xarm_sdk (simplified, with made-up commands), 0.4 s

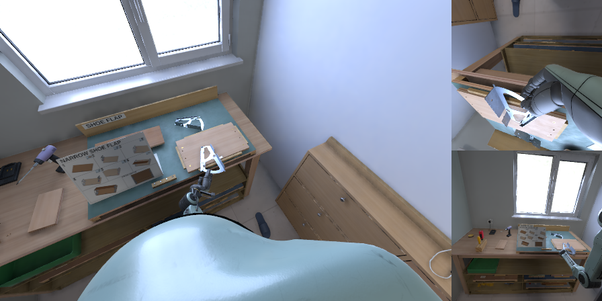R 573 -156 66, 79 -61 0, 0 0 -100, 0, tips 20 50 147, 31 65 149, 7 64 150, -13 49 70. Base. Head -26 54. Camera 96 -32 933, 53 -26 -80, -44 -90 0
arm.set_servo_cartesian([572.7, -155.9, 66.0, -89.8, -0.1, -127.8])
arm.set_gripper_position(0)
arm.move_thumb(19.6, 50.4, 147.4)
arm.move_index(30.5, 64.7, 149.0)
arm.move_middle(7.3, 64.4, 149.5)
arm.move_ring(-13.3, 49.5, 70.0)
base.move(0.0, 0.0, 0.0)
head.move(-26.1, 53.6)

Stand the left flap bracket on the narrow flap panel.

arm.set_servo_cartesian([572.6, -158.8, 77.6, -93.7, 4.4, -127.9])
arm.move_thumb(23.8, 83.2, 130.5)
arm.move_index(27.2, 49.1, 142.2)
arm.move_middle(6.1, 46.8, 139.9)
arm.move_ring(-13.4, 52.1, 67.7)
base.move(0.1, 0.0, 0.0)
